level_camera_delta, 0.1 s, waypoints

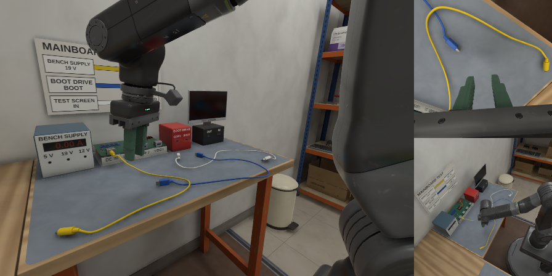R -162 154 421, -13 99 4, -28 0 -96, 26. Base. Camera 263, 1 26 97, 100 -3 0

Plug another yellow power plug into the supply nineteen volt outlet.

R462513430499495502500 B500500500
